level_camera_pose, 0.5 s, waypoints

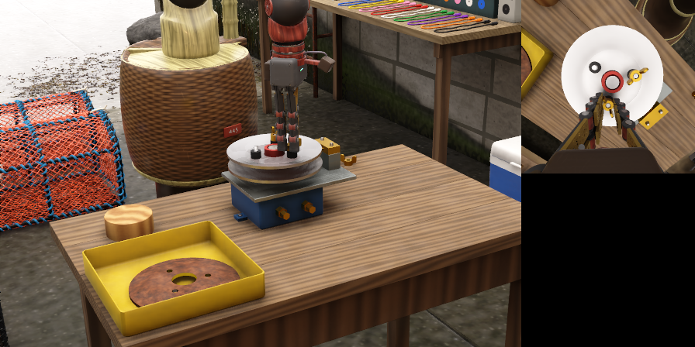R 39 557 1563, 0 100 0, 35 0 94, 18. Base. Camera 727, -2 37 93, 100 4 0
R510639641500600500535500594018 B500500500

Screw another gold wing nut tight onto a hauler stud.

R510639641500600500576500565050
